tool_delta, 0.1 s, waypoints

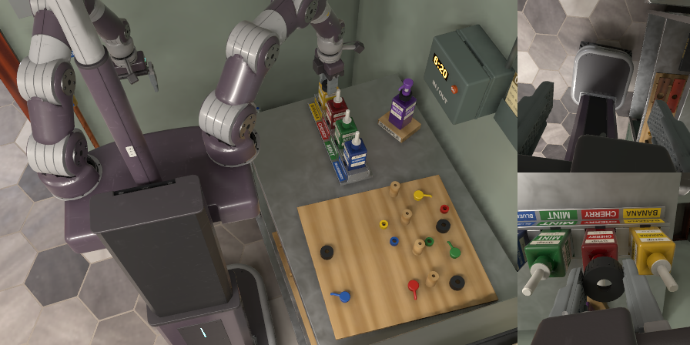R 112 1279 1133, 0 100 0, -40 0 92, 37. L -441 1175 1061, 0 100 0, 98 0 19, 94. Base. Camera 1511, -7 84 54, 100 8 0

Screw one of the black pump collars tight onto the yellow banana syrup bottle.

R464557486500500470496 L499500500 B500500500
